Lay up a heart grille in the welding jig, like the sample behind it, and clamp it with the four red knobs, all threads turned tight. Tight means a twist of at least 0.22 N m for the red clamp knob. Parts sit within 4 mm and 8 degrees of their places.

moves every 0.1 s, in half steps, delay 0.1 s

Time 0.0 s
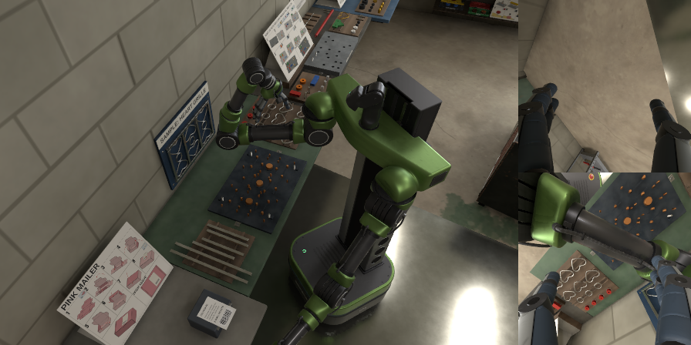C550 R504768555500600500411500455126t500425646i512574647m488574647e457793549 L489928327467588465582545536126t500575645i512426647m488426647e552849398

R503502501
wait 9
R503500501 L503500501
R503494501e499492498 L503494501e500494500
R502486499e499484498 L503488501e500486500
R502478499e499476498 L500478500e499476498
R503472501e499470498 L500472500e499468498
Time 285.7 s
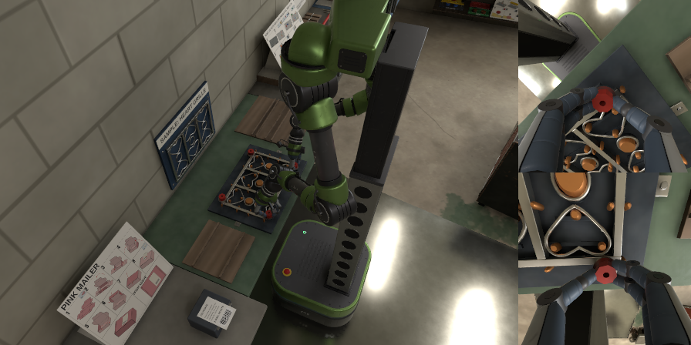C550 R528843547504600506543493590018t500482645i512519647m488516646e611748556 L497843481507600501403507479018t500517645i512483646m488481646e548745419

R499502503500594504500t500516494i500486495m500487495 L503502503501596502500t500484494i500511496m500513496
R499500503502582504500t500502500i500499500m500499500 L503500501503582501500t500498500i500501500m500501500
R500500500502568504500t500499500i500501500m500501500 L503500501503568501500t500501500i500499500m500499500
R498500501500544504500t500498500i500503500m500503500 L501500502501544502500t500502500i500497500m500497500
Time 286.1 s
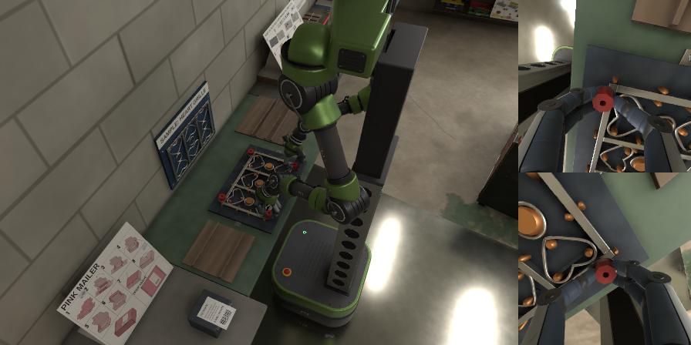C550 R528843547507600503586493550019t500481645i512519647m488516646e616746562 L497843482507600497408507538020t500519645i512483646m488481646e558742420

R498502501t500498500i500504500m500504500 Lt500502499i500496500m500496500
Rt500495500i500506500m500508500 L498502501t500505499i500494500m500495500
Rt500494500i500504500 Lt500505500i500495500
Rt500496500
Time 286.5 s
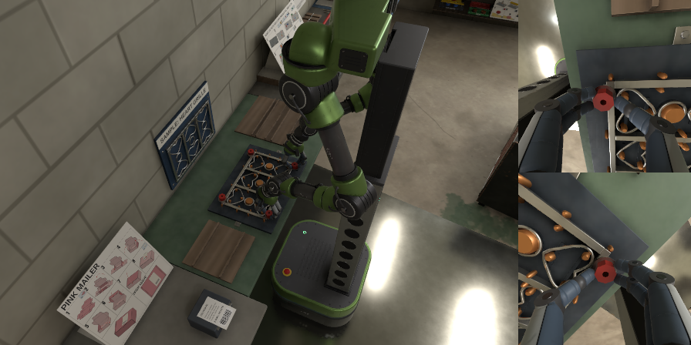C550 R528843547506600501594494532027t500477646i512523647m488521647e616745566 L497843482505600496416506555027t500523645i512478646m488477647e562742423

hold
R500502500500496500500 L500502500500498500500
R500502500502476499500 L502502499500480500500
R500502500502452499500 L502502499500460500500
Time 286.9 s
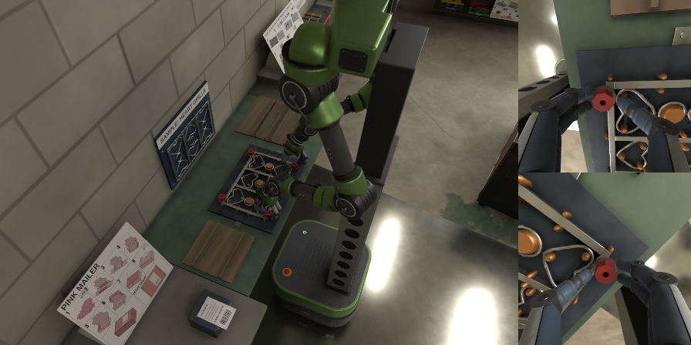C550 R528843547505600501594495533035t500473646i512525647m488525647e616745566 L497843482505600496416506554034t500526645i512475646m488475647e562742424

R500502500502428499500 L500502500500438500500
R499502498500414500500 L497502499500424500500
R498500496498402501500 L496502500501414502500
R498500496498386501500 L497502499501402502500
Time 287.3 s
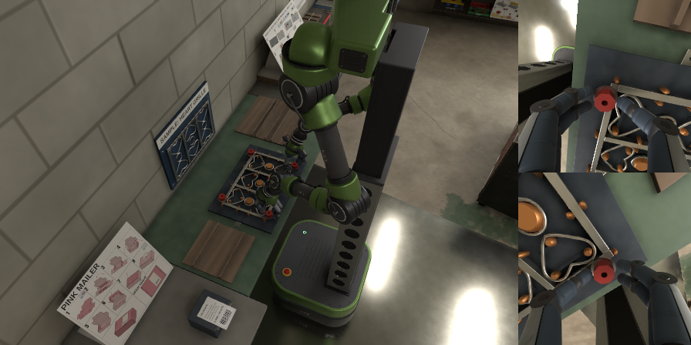C550 R529843548505600505576493564035t500473646i512525647m488525647e615746560 L497843481507600498404507526034t500526645i512475646m488475647e555743419

R499502498498372501500 L498502501501392502500
R500502500498364501500 L500502500500384500500
R501502502500362500500 L500502500500382500500
R501502502500360500500 L502502499499380498500
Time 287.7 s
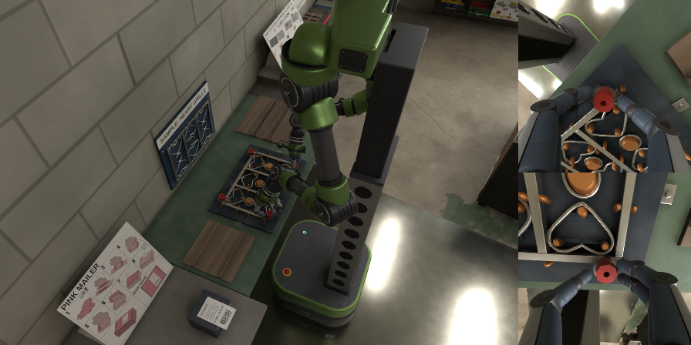C550 R528843547500600506514494599035t500473646i512525647m488525647e608749555 L497843481506600503407506465034t500526645i512475646m488475647e547746420

R503502501501360497500 L503502497497380499500
R503502501501360497500 L501502497497382499500
R501502502501362497500 L501502497499382498500
R501502502502362499500 L502502499499382498500
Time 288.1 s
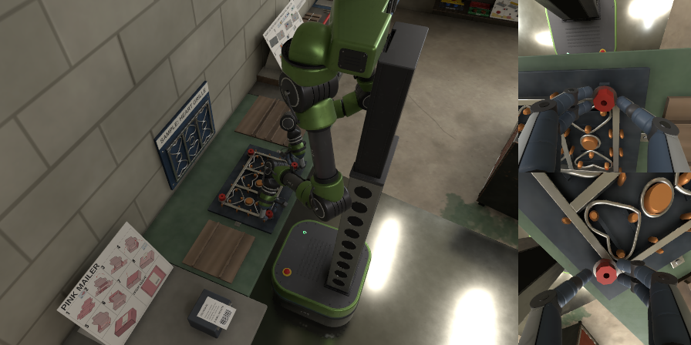C550 R529843547495600505436493576035t500473646i512525647m488525647e599752558 L497843481503600506453507412034t500526645i512475646m488475647e545749427

R501502502502362499500 L503502501499382498500
R501502502500362500500 L503502501499382498500
R501502502501362497500 L503502501500382500500
R501502502502362499500 L502502499500382500500
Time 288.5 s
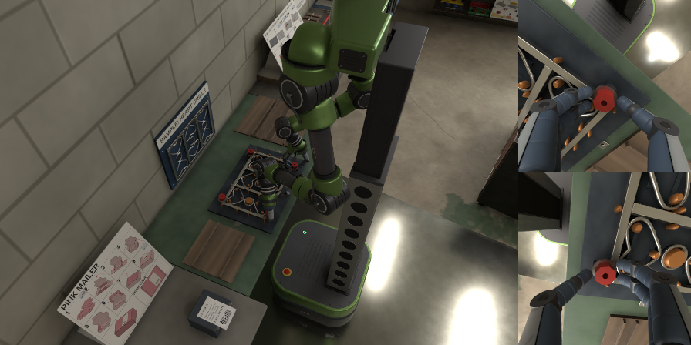C550 R529843547493600500400493503035t500473646i512525647m488525647e594754562 L497843481498600507523507403034t500526645i512475646m488475647e545751435

R499502503502362499500 L501502502499382498500
R499502503500362500500 L501502502499382498500
R498502501500362500500 L501502502499382498500
R500502500500362500500 L503502501500382500500
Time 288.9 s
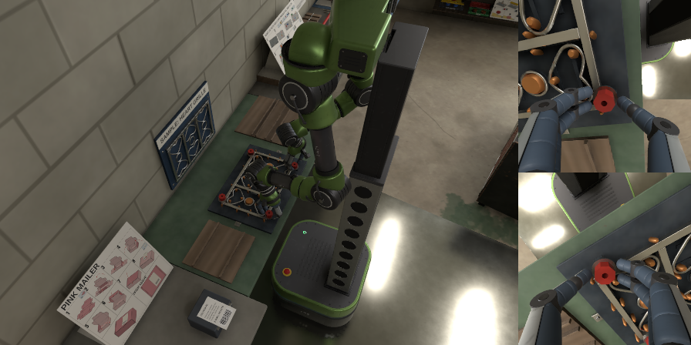C550 R528843548495600495431493428035t500473646i512525647m488525647e594754566 L498843481495600504581506442034t500526645i512475646m488475647e548752440

R500500500503362501500 L501500502500382500500
R500500500503362501500 L501500502500382500500
R498502501501362502500 L500502500500382500500
R500502500501362502500 L500502500500382500500
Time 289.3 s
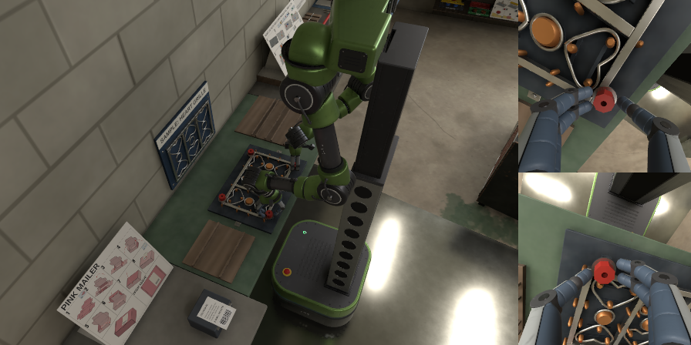C550 R528843548500600493507493400034t500474645i512525647m488525647e598752573 L498843482494600499599506510034t500526645i512475646m488475647e553751444

R500502500501366502500t500505500i500494500m500495500 L500502500500386500500t500495500i500504500m500505500
R499500498501384502500 L500502500502402499500
R499500498501410502500t500505500m500495500 L500502500502424499500i500504501m500505500
R499502498499446503500t500505500i500494500m500495500 L500502500501454502500t500495500i500504501m500505500
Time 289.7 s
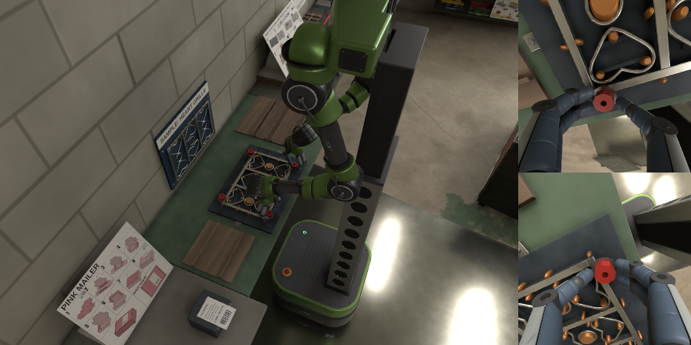C550 R528843548505600496577493436028t500477646i512522647m488522647e606748577 L498843482496600495571506571028t500523645i512477646m488478647e560749446

Rt500500499i500494500m500495500 Lt500495500i500504500m500505500
R500502500t500499500i500499500m500495500 Lt500501500i500505500m500501500
Rm500495500 L500502500500500500500i500506500
Rt500501500i500497499m500499500 Lt500498499i500501499m500502499
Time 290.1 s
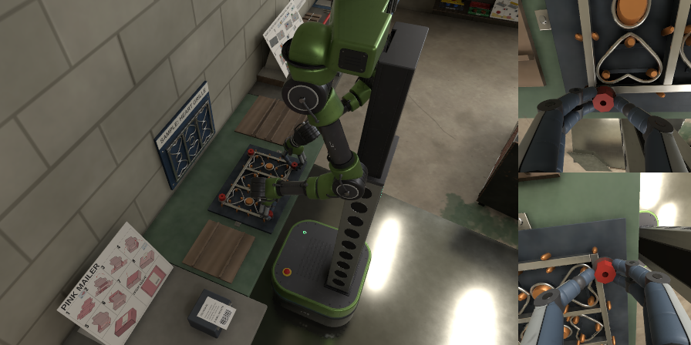C550 R528843548505600497590494456023t500478645i512519648m488518647e609747577 L498843482496600495555506583023t500521646i512481647m488480647e563748446

R500502500500506500500t500512496i500488496m500491497 L500502500500504500500t500485495i500509496m500511496
R500502500500520500500t500518493i500484494m500487494 L500502500500518500500t500476490i500516493m500519493
R500502500500540500500t500515494i500486495m500488495 L500502500500536500500t500478491m500517494
R501502502499566498500t500517493i500485494m500487494 L502502499500556500500m500517494
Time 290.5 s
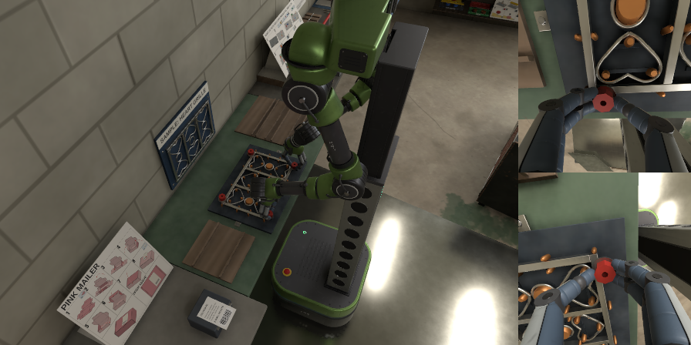C550 R528843548505600496588494453020t500479645i512517647m488516647e609747577 L498843482496600495557506582020t500519645i512483646m488481646e562748446

R501502502499584498500t500519492i500482493m500485494 L501502497500572500500t500480492
R501502502502594499500 L501502497500580500500
R501502502502598499500 L501502497500584500500
R503502501502598499500 L501502497500584500500t500477490i500517493m500519493
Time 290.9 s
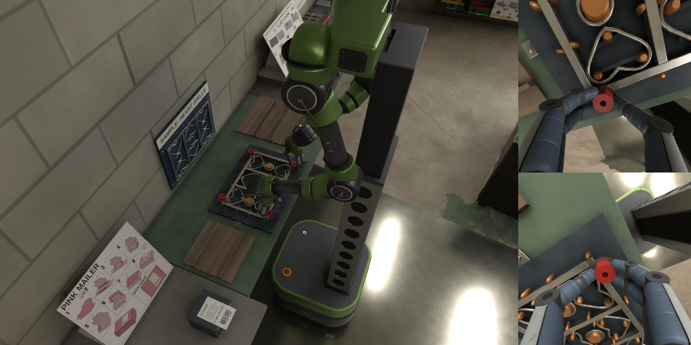C550 R528843548503600494558493419019t500480644i512517647m488515646e604749577 L498843482494600497584506554019t500519645i512483646m488482646e558750445

R503502501499598498500 L501502497499584498500t500475488i500519492m500521491
R503502501499598498500 L499502498499584498500t500472486i500521491m500524490
R504502500499598498500 L499502498500584500500
R504502500502598499500 L498502496500584500500
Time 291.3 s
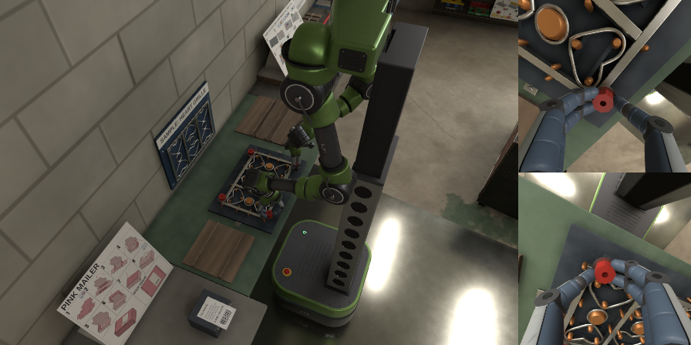C550 R528843548499600493503493400019t500480644i512517647m488515646e598752572 L498843482494600500600506506019t500519645i512483646m488482646e553751444

R504502498501598497500 L498502496498584501500
R504502498499598498500t500521491i500480492m500483493 L498502496498584501500
R504502498499598498500t500524489i500478491m500481492 L498502496498584501500
R505502496499598498500t500526487i500476489m500479490 L497502497500584500500
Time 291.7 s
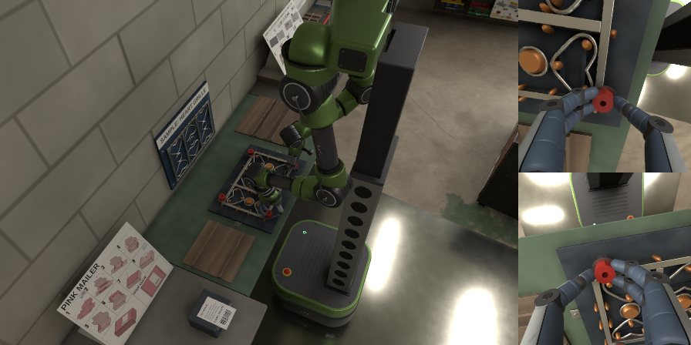C550 R528843548496600495446493416019t500480644i512517647m488515646e594753567 L498843481495600503590506456019t500518645i512483646m488482646e549752441

R505502496499598498500 L497502497500584500500
R503502497499598498500 L497502499500584500500
R502502495500598500500 L497502499501584502500
R502502495500600500500 L497502499501584502500
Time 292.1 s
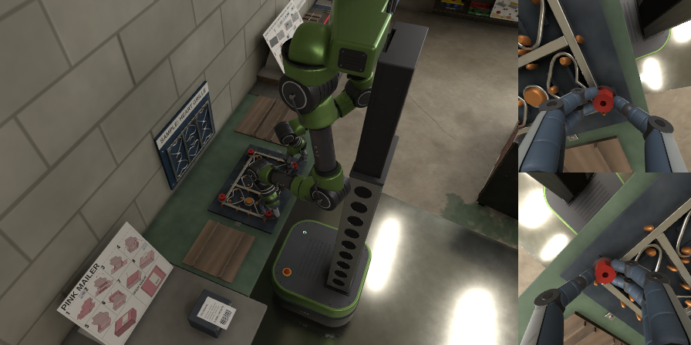C550 R529843548494600498408494461018t500481644i512517647m488515646e593754564 L498843481497600505557506418018t500518645i512483646m488482646e546752438

R502502495498600501500 L496502500501584502500
R502502495498600501500 L496502500501586502500
R500502500500500500500 L500502500500500500500
hold
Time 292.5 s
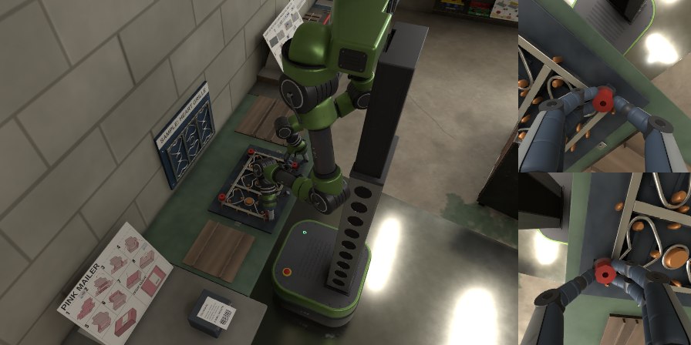C550 R529843548494600502402493520018t500481644i512517647m488515646e594754561 L498843481500600506510506401019t500519645i512483646m488482646e545751434

hold
hold
hold
R501502497500502500500t500524489i500475489m500480491 L500502500500500500500
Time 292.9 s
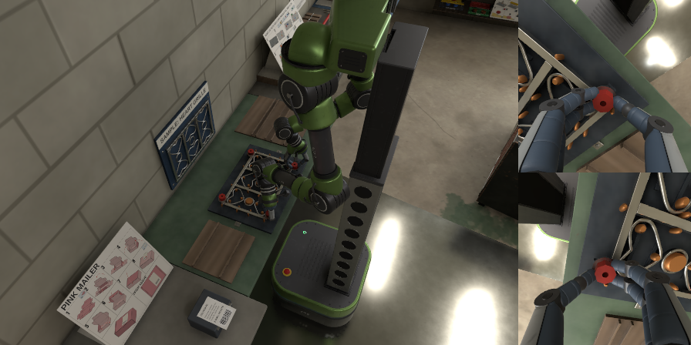C550 R529843548494600501400494505018t500481644i512517647m488515646e593754562 L498843481499600506522506403018t500518644i512484646m488482646e545751435

R501500497500514500500t500519493i500480492m500484494 L499502498500510500500
R502500495500528500500t500520492i500479491 L499500498501522502500
R502500495498548501500t500523490i500477490m500481492 L499500498499538503500
R502500495498562501500t500526488i500475489m500479491 L499500498499548503500
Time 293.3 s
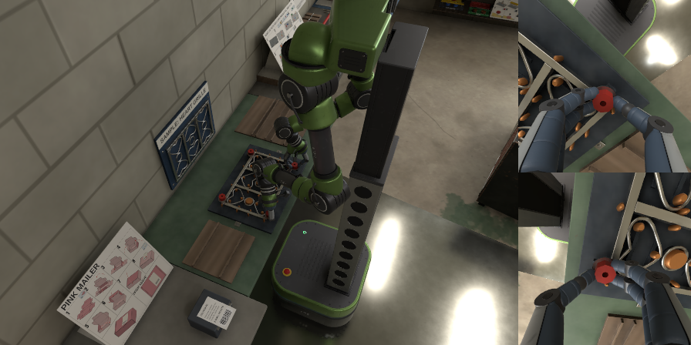C550 R529843548494600502401493512019t500481644i512517647m488516646e594754561 L498843481499600506517507402018t500518644i512483646m488482646e545751434

R502500495498562501500t500525488m500479490 L497500499500548500500
R502500495499552498500 L497500499500542500500
R502500495499532498500i500475488 L500502500500526500500
R500500496498516501500 L502502499500514500500t500473487i500524490m500521490
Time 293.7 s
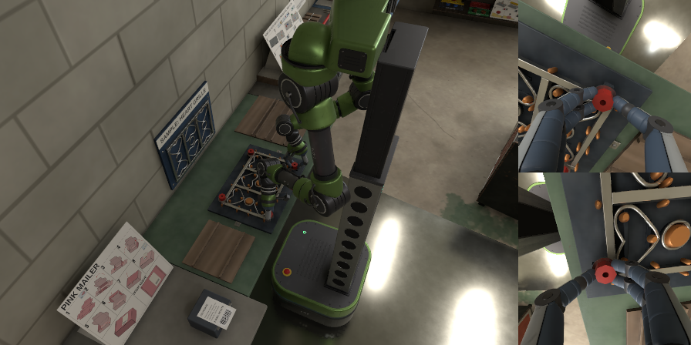C550 R529843548494600504411493545018t500481644i512517647m488516646e596753560 L497843481500600506491506401018t500518644i512482646m488484646e545751432

hold
hold
hold
R500500496500514500500 L504502498500512500500
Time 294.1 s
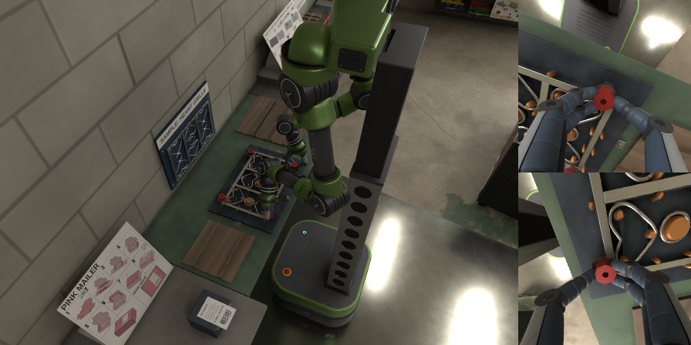C550 R529843548495600504414493551018t500481644i512517647m488516646e596753560 L497843481501600506485506401018t500518644i512481647m488485646e545750431

R500500496500530500500 L504502498500526500500
R500500496500550500500 L504502498500542500500
R500500496498564501500 L504500498500552500500
R500500496498564501500 L505500497500550500500i500525489m500518492
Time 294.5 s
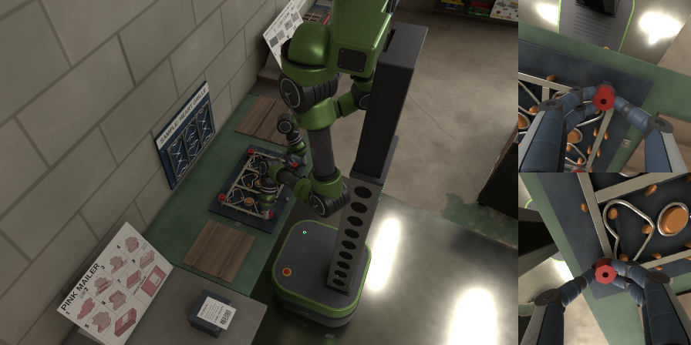C550 R529843548495600505422493563018t500481644i512517647m488516646e597753559 L497843481501600506473506404017t500518644i512481647m488486645e545750430

R500500496498554501500 L505502497500542500500
R500500496498534501500 L505502496500528500500
hold
hold
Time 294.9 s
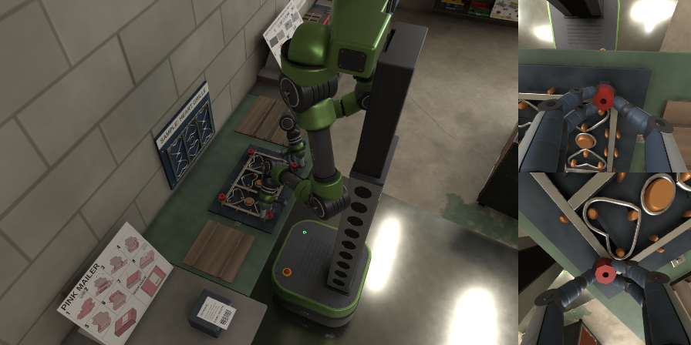C550 R529843548497600505446494584019t500481644i512517647m488516646e600752557 L496843481503600506451506413017t500518644i512481647m488487645e545749427

hold
R500500496500518500500
R500500496500532500500
R500500496501544502500
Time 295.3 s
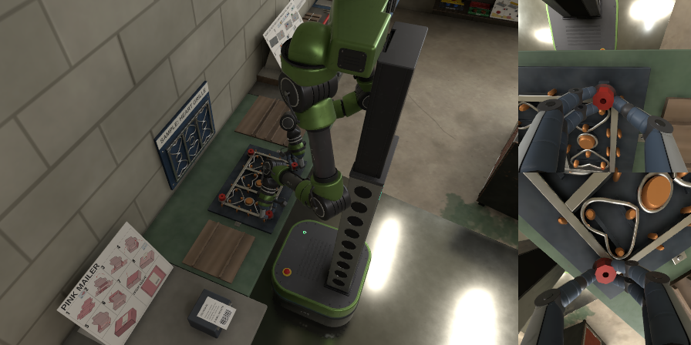C550 R529843548497600505449494586019t500481644i512517647m488516646e601752557 L496843481503600506449506414017t500518644i512480647m488487645e545749427

R498500496501546502500
R499500498498534501500
Li500527488m500516493
R501500497m500476490
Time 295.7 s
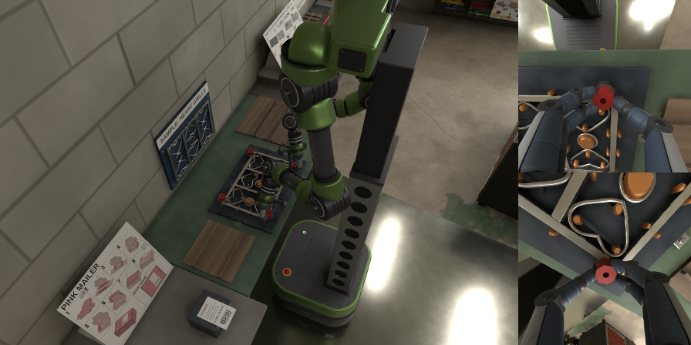C550 R529843547499600506470494595019t500481644i512517646m488517646e603751556 L496843481503600506449506414017t500518644i512480647m488487645e545749427

hold
hold
R502500499501514502500
R502500499501526502500
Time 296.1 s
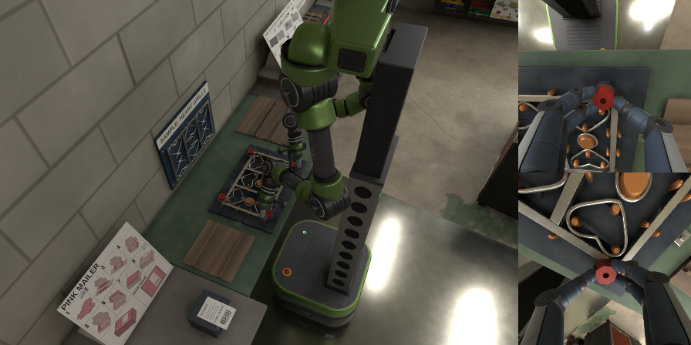C550 R528843547499600506473494596019t500481644i512517646m488518647e603751556 L496843481503600506449506414017t500518644i512480647m488487645e545749427

R501500497500540500500
R504500498500548500500
R504500498500548500500t500524489i500478489m500474488
R505500497500540500500
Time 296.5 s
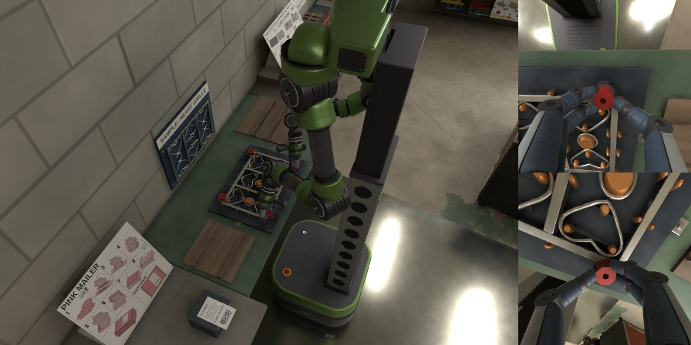C550 R528843547500600506492494599018t500481644i512514646m488518647e605751556 L496843481503600506449506414017t500518644i512480647m488487645e545749427

R505500497500526500500
hold
Ri500480491
hold
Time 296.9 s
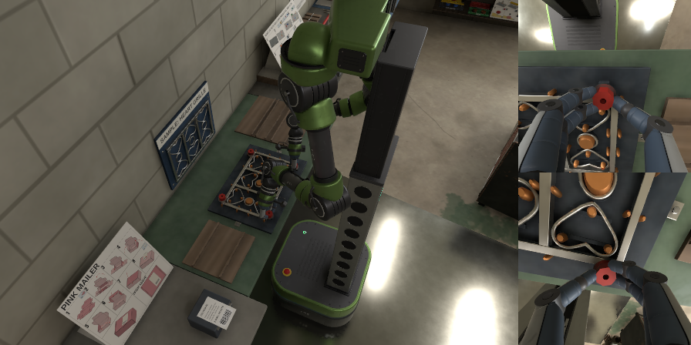C550 R528843547501600506508494599017t500482644i512513645m488518647e607750555 L496843481503600506449506414017t500518644i512480647m488487645e545749427

hold
Rt500512496i500490496m500486495 L507500497t500486495i500514495m500508497
R507498497500504500500t500501500i500500499m500499500 L507498497t500499500i500501500m500501500
Rt500499500i500502500m500501500 Lt500501500i500499500m500499500
R508496498t500497500i500503500m500502500 L507496497t500502500i500498500m500497500
R506492499t500496499i500502499m500502499 L505490496t500503499i500497499m500496499
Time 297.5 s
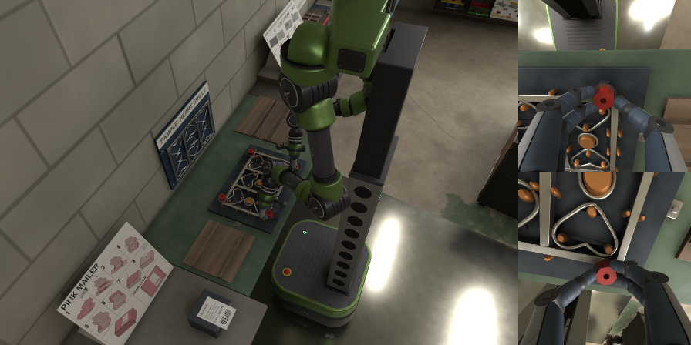C550 R528843547501600506510494599022t500480644i512516646m488521648e607750556 L497843481503600506449506414021t500520645i512478647m488485646e545749427

R504484500t500500499i500498499m500499499 L504480494t500499499i500501499m500501499
R501468506500506500500t500492500i500509499m500508499 L496462486500494500500t500507500i500493500m500491500
R498452519498510501500t500483502i500520499m500516500 L486448474498484501500t500516501i500485500m500480500
R490446540498522501500t500484502i500521500m500516500 L468444451498466501500t500517501i500485500m500479500
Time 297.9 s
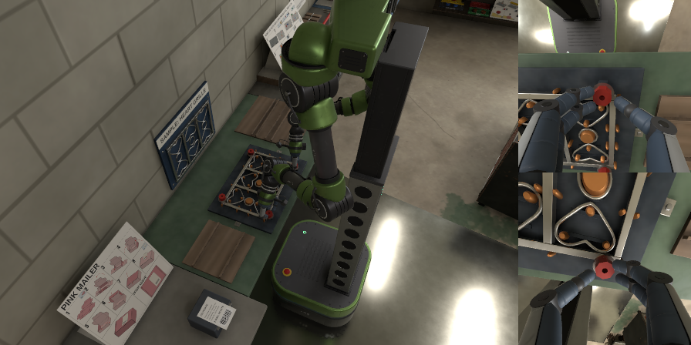C550 R528839548501600506512494599031t500475644i512522646m488524647e609749555 L497838480503600506450506414030t500524645i512475647m488479646e546748425

R485448562498532501500i500513500 L454450429496450502500m500487500
R478462581498540501500 L436468413496440502500
R476478591498546501500 L424484407496436502500
R473490598496550502500 L416496400496432500500
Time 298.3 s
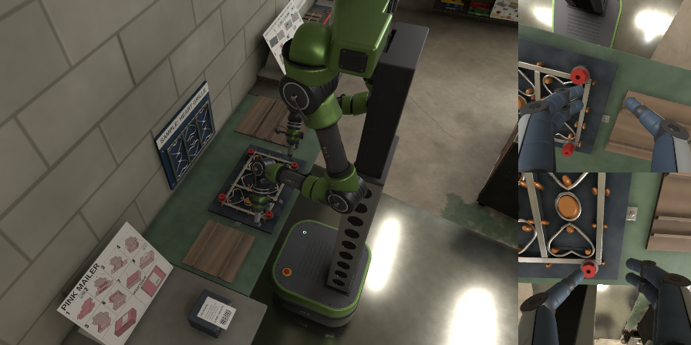C550 R526830558501600504530496595059t500462645i512538646m488538647e609748547 L488830468501600505477505403059t500538645i512463647m488462646e557747432

R470496611496556502500 L414500385494424501500
R467500619496560502500 L416500376493420499500
R470502611499558503500 L430502381493422499500
R475502593499548503500 L447502399493434499500
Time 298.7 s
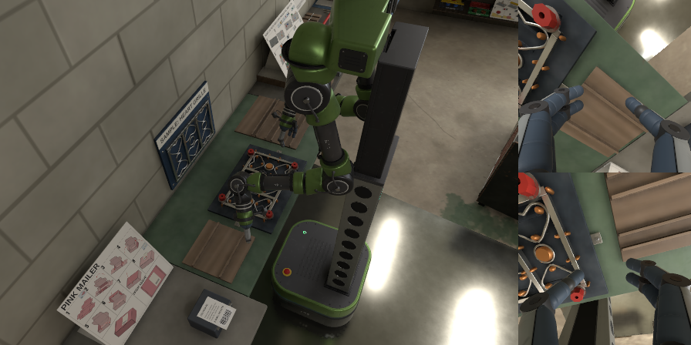C550 R520829578501600501561499580059t500461645i512538646m488538647e597751539 L473829448500600503522503402059t500539645i512462647m488462646e555752453

R484502565501534502500 L470502430496452500500
R489500543501522502500 L487502458496468500500
R497502521 L497502479
L498502492
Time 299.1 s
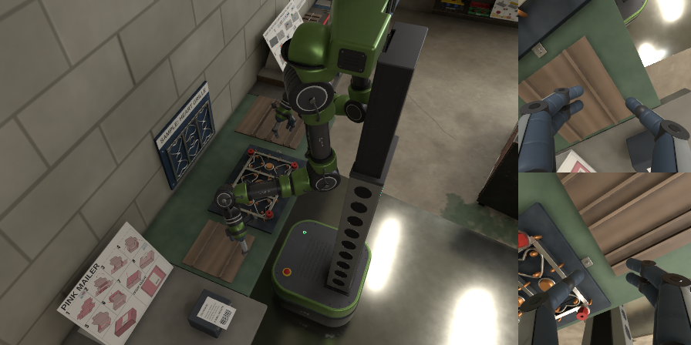C550 R517829589500600500575500566059t500461645i512538646m488538647e590753541 L468829436500600501548501412059t500539645i512462647m488462646e544755460

hold
hold
hold
hold
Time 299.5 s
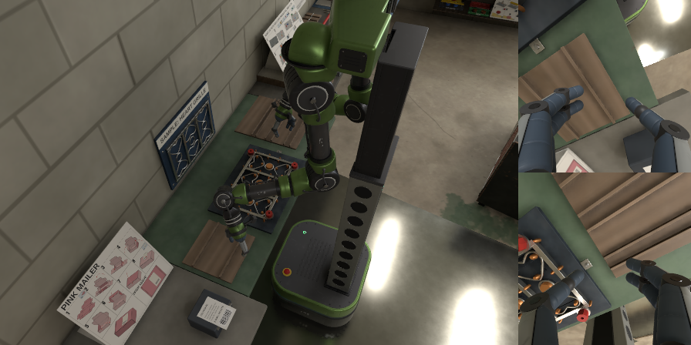C550 R517829590499600500576500565059t500461645i512538646m488538647e589753541 L468829436500600500549500413059t500539645i512462647m488462646e543755460

hold
hold
hold
hold
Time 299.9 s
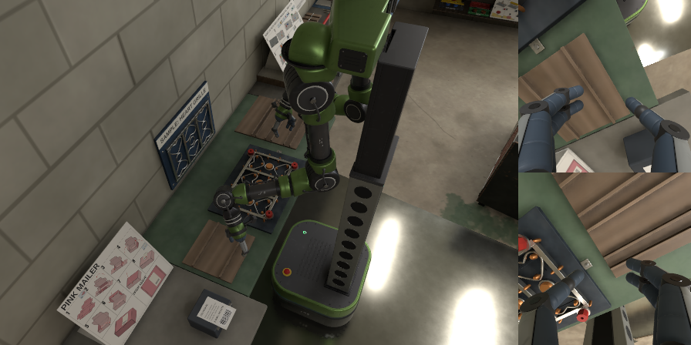C550 R517829590499600500576500565059t500461645i512538646m488538647e589753541 L468829436500600500549500413059t500539645i512462647m488462646e543755460

done
